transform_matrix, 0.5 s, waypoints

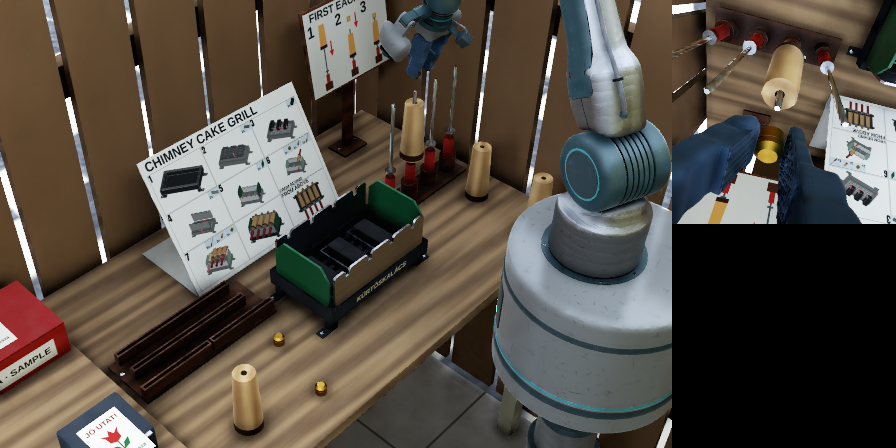R 472 -376 348, 27 -13 -95, 41 91 0, 20. Base. Camera -3 1202 1325, 29 -70 -65, -92 -38 0
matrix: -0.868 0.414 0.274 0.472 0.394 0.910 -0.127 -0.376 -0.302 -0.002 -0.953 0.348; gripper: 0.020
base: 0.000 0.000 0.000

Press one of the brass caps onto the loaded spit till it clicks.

matrix: -0.865 0.418 0.277 0.473 0.396 0.909 -0.133 -0.376 -0.307 -0.005 -0.952 0.335; gripper: 0.000
